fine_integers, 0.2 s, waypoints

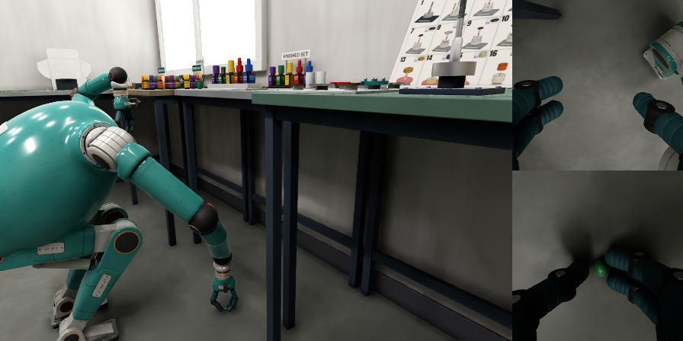R 486 -252 17, 0 0 -100, 95 -32 0, 14, tips 0 -16 146, 12 14 146, -12 15 146. L 317 279 692, 0 1 -100, -64 -77 -1, 60, tips 0 40 146, 12 -37 147, -12 -38 147. Base. Camera -2 -1170 883, 56 78 -28, 81 -58 -2
48590,-25237,1677,-25521,-18266,36,1389,0,-1621,14556,1151,1437,14649,-1152,1520,14626,31688,27898,69152,-29440,10644,26,6010,0,3952,14555,1151,-3741,14697,-1152,-3793,14652,0,0,0

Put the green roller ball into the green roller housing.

48601,-25240,1676,-25533,-18277,18,586,0,-1181,14549,1152,1058,14644,-1152,1196,14627,31695,27895,69148,-29440,10644,27,6023,0,3943,14585,1151,-3778,14700,-1152,-3829,14655,20,-17,-1
